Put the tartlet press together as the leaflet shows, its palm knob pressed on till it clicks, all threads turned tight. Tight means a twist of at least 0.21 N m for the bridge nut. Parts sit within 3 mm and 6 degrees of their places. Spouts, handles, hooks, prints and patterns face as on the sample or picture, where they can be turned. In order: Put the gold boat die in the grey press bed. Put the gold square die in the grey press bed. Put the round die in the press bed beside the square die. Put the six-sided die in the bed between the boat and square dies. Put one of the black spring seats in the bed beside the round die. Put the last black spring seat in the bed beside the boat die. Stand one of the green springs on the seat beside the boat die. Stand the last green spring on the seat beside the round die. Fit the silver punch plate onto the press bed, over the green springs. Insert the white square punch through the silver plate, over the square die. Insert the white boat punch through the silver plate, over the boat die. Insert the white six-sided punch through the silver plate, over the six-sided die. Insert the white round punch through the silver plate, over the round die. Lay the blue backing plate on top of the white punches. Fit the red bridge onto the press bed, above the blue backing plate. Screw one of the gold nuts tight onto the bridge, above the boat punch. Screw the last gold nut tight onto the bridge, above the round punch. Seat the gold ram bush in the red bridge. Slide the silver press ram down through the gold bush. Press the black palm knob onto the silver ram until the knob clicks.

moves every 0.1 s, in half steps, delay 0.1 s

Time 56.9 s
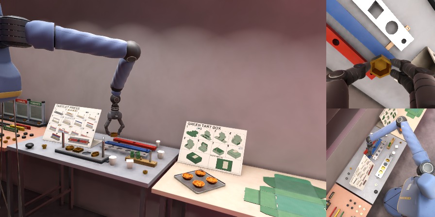C510 R415629684499600506406500466048t500465676i515535678m485535678e449479599

R455494406500464500500
R452494404499464502500
R450496403497464501500e516496456
R450496403497464501500e515502455
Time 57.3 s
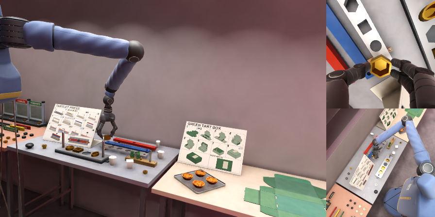C510 R406629663497600505419501441048t500465676i515535678m485535678e456480585

R449496405499464502500e517522440
R448496402499464502500e518520438
R450494403499464502500e512508452
R449494405500464500500e511502458
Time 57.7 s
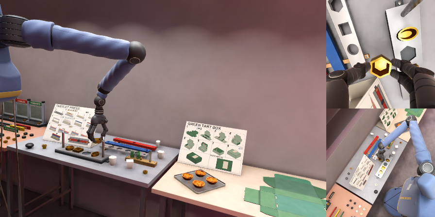C510 R395629641496600504439501421048t500465676i515535678m485535678e459482574

R450502411500466500500
R456514421499468502500
R469524442499478502500
R486532473e499530486
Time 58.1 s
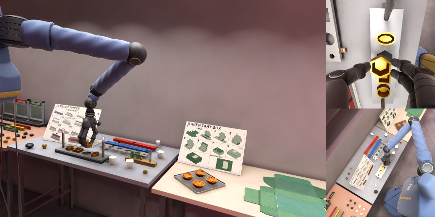C510 R385631623495600503460501408048t500465676i515535678m485535678e461484566

R495526493e498530487
R499510497e499514490
R500498500500500500500e500504493
hold
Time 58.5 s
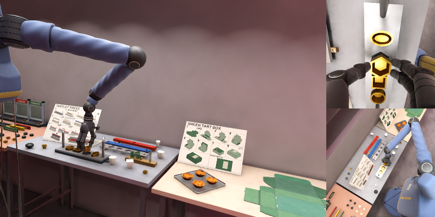C510 R385636621495600503462500408048t500465676i515535678m485535678e460489565

hold
R498506499
R500516500
R501516498
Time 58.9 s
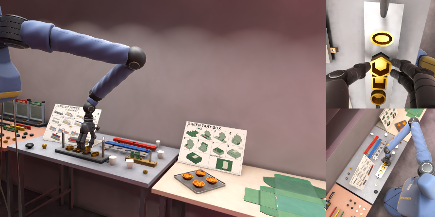C510 R385638621495600502462500408048t500465676i515535678m485535678e460490565

R500512500
R498508499
R498504499
R498504499
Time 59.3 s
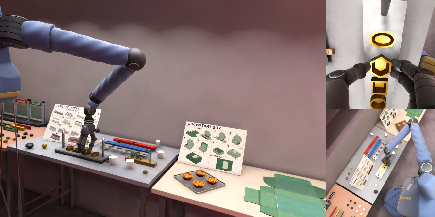C510 R385641622495600502462500408048t500465676i515535678m485535678e460491566

R497504498
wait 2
R498496499
hold
R497498498i500489498
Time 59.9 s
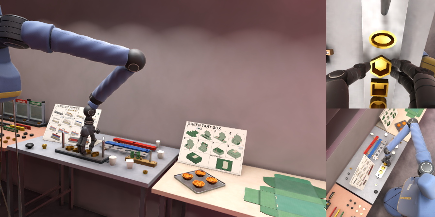C510 R385643622495600503462500408048t500465676i515535678m485535678e460492566

Rt500504501i500498501m500498501
Rt500483506i500519505m500519505
Rt500457504i500543503m500542503
R498500499t500450500i500544502m500545500
Rt500461495i500544497m500533496
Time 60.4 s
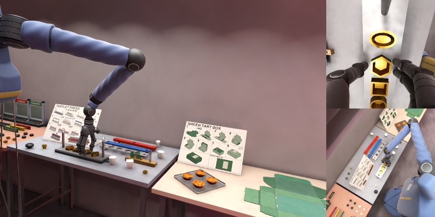C510 R385642622495600502462500408078t500448682i515544682m485552683e460492567

Ri500523495m500517496
Rt500494497i500512496m500511497
Rt500496498
R497492498t500502499i500497499m500497499
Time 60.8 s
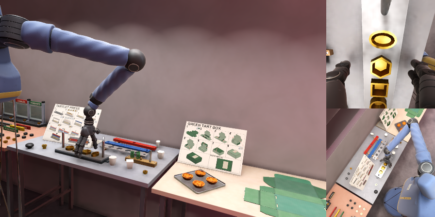C510 R385643622495600502462500408153t500410678i515588679m485586679e460492567

R497472498t500510500i500488500m500489500
R497450501t500513500i500488500m500489500
R495426504t500511500i500489500m500489500e508464482
R490408513t500507500i500489500m500489500e506458490
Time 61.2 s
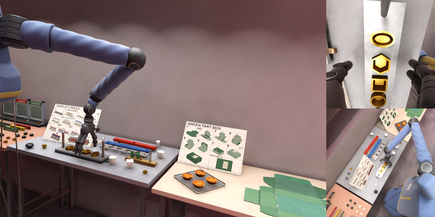C510 R385638622495600503462501408138t500419677i515579678m485579679e460490564

R477410535t500506500i500489500m500489500e498466520
R466422559t500505500i500489500m500489500
R458434575498498499500t500506500i500489500m500489500
R454442582498498496500t500507500i500489500m500489500
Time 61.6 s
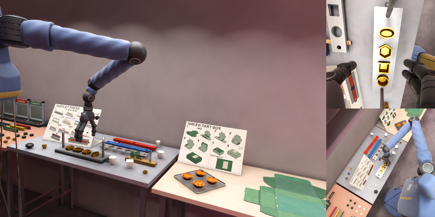C510 R381619629495600503462501408117t500428677i515566678m485566678e460482569

R451444583t500508500i500489500m500489500
R451444580t500509500i500488500m500489500e471472585
R452444578t500509499i500488497m500489497
R454444579t500509499i500488492m500488492
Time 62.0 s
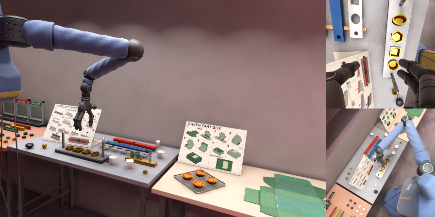C510 R371607647496600502463500407095t500436677i515553678m485553678e454478589

R451446580t500509500i500488486m500488487
R451446580499500497500t500509500i500488485m500487485
R451446583t500512494i500491489m500490489e458468575
R451446583t500512489i500497495m500497494e458466568
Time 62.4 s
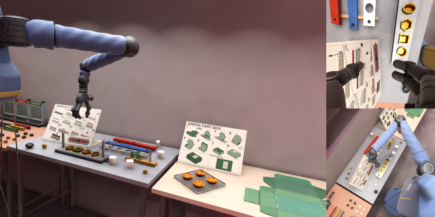C510 R361595665497600502463500407067t500447677i515536665m485537666e446472607

R451444580t500512485i500498498m500498498e455470564
R452444578t500511487i500499500e451464564
R452444581501502498500t500507499i500497500m500497500e442440568
R452450581t500496505i500499500m500499500e439442564
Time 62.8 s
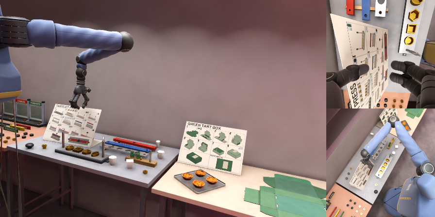C510 R351583684497600501463500407046t500463662i515532660m485532660e435463622

R450454585501500498500t500499500e440456560
R450460585t500501494e429450562
R448468588t500505494e423460564
R445478590501500498500t500501498i500498499m500498499e424482562
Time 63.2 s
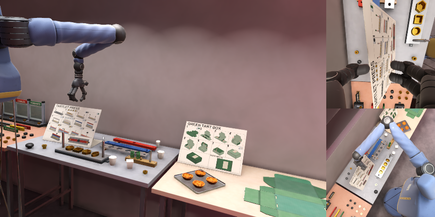C510 R342575700498600501462500407045t500463663i515531660m485530660e419450637

R446492589t500504499i500495498m500495498e422500561
R447504590t500501499i500501500m500501500
R448520588501500498500i500502501m500502501
R449532586
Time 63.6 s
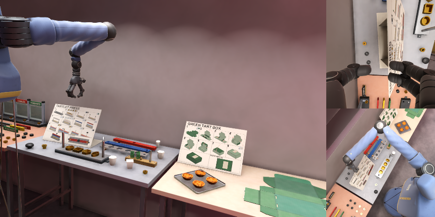C510 R329572723499600500462500407038t500468659i515528659m485528659e402448651

R450542582
R452550578
R457562570
R464574562
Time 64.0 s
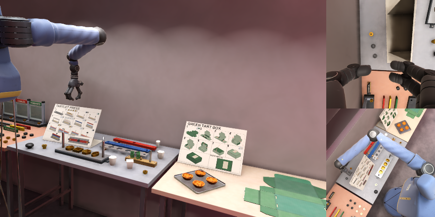C510 R318581742499600499462499407041t500468658i515531660m485531660e382456663

R471586546
R480598530t500500501
R490604513
R497606501503500499500
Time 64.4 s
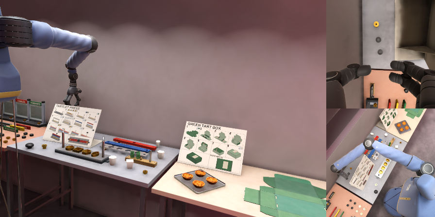C510 R312600754499600499462499407041t500467658i515531660m485531660e368471670

R500608496
R500608496
R499602495
R498592496
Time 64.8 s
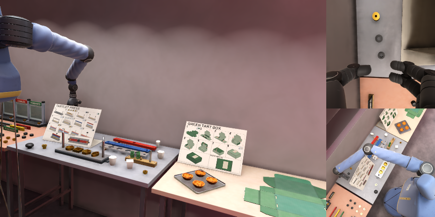C510 R312624754499600500462499407041t500467659i515531660m485531660e361487671

R499570497
R499546497
R500520496
hold
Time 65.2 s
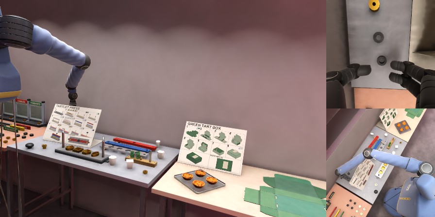C510 R312640755500600500462500407041t500467659i515531660m485531660e356499670

R498496499
hold
R498500499
R498516499
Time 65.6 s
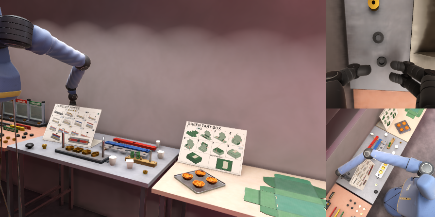C510 R312641754499600500462500407041t500467659i515531660m485531660e356499670

R498534499
R498544499
R498544496501500498500
R499534497
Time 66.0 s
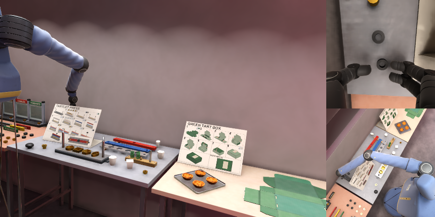C510 R312647755499600500462500407041t500467659i515531660m485531660e353505670

R499522497
hold
R498500499
hold
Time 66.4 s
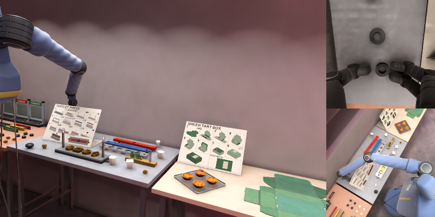C510 R312654754500600500462500407041t500467659i515531660m485531660e350509669

hold
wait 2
Rt500506500i500495500m500495500
hold
hold
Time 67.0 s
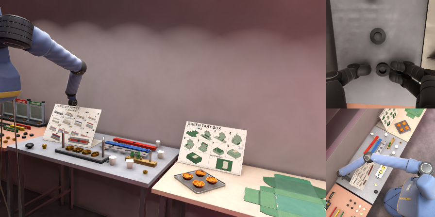C510 R312654755500600501462501407039t500469659i515530660m485530660e350509669

Rt500503500i500495500m500495500
Ri500495500m500495500
Rt500502500
Rt500503500i500495500m500495500
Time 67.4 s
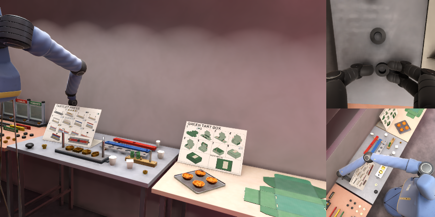C510 R312654755500600501462501407029t500474659i515525660m485525660e350509669

Rt500503500i500495500m500495500
Rt500504500
Rt500500499i500500499m500500499
Rt500502498i500499499m500499499
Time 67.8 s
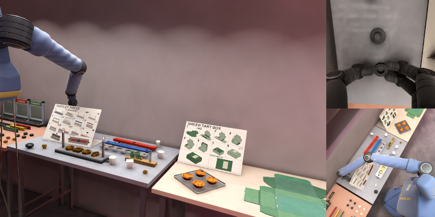C510 R312654755500600501462501407022t500476659i515519660m485520660e350509669

hold
Rt500503499i500498499m500497499
hold
Ri500497499
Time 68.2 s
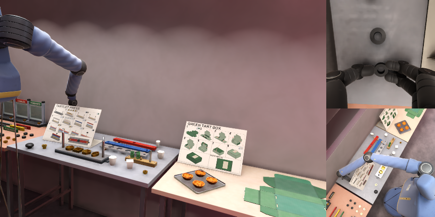C510 R312654755500600501462501407022t500476658i515520660m485520660e350509669

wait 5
R498498496
hold
hold
R499498497
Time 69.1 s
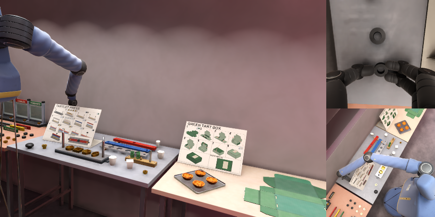C510 R312654754500600501462501407021t500476658i515519660m485520660e350509669

R499494497
R499476497
R498452499
R498426499e516450509
R499408497
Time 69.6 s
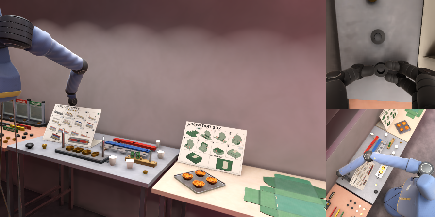C510 R312651754500600501462501407021t500476658i515519660m485520660e353505669

R498396496
R498394496
R498392499
R498392499
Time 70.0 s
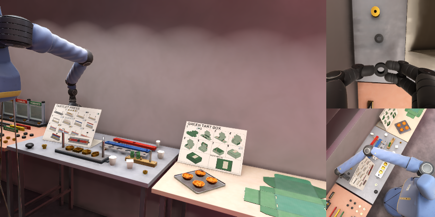C510 R312628754500600502462501407021t500476658i515519660m485520660e362490670

R497392498
R497392498e507434500
R500392493
R501394482
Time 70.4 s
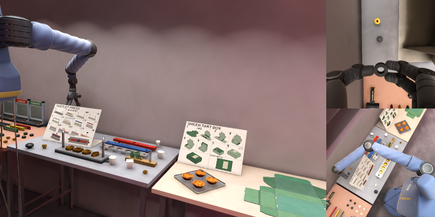C510 R312607754500600502462501407021t500476658i515519660m485520660e368474670

R505404464
R512414444
R517432424
R519452409e570466464
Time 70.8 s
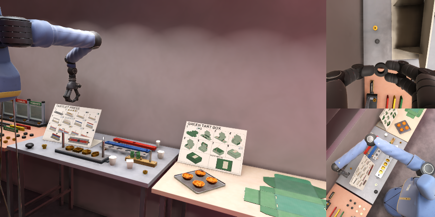C510 R314583747500600502462502407021t500476658i515519660m485520660e378460665

R519470400
R521484397
R521498397
R522510395
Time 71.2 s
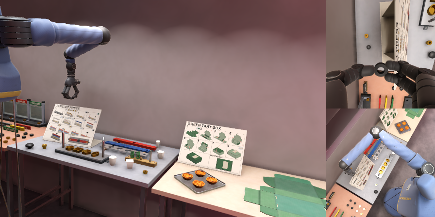C510 R319576726500600502462502407021t500476658i515519660m485520660e394454656

R521518397e556512463
R520524398e551512465
R520528398e552518463
R520532398e553524461
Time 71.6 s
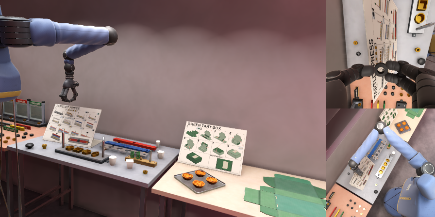C510 R324579704500600502462502407021t500476658i515519660m485520660e408455648

R521534401e547526463
R520536403
R520536403
R518536402
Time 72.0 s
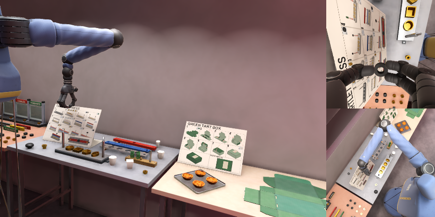C510 R329587682500600502462501407021t500476658i515519660m485520660e419460639

R520536403e542530460
R520536403e539526460
R520536403e538532459
R518536406e538534459
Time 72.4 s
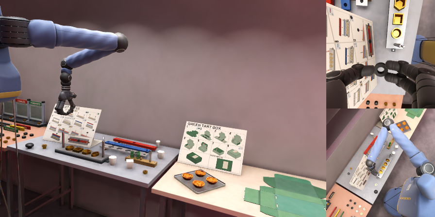C510 R334596660500600501462501407021t500476658i515519660m485520660e427466631

R517542415
R513546431
R507546460
R500536488
